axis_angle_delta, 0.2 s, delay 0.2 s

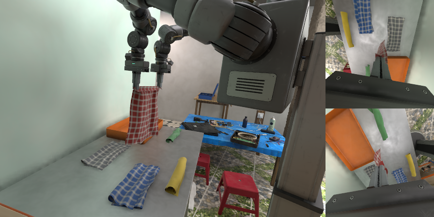R 585 -85 364, 0 0 -100, -99 -16 0, 2. L 549 131 363, 1 -1 -100, 99 16 0, 2. Base. Camera -73 700 452, 61 -77 -21, -77 -63 8

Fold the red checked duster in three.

right position: 1.6 0.6 -0.7; rotation: 0.01 -0.02 1.00 6.5; gripper: 0.0
left position: -0.8 0.5 -0.7; rotation: 0.02 0.07 1.00 6.3; gripper: 0.2
base: 0.0 0.0 0.0
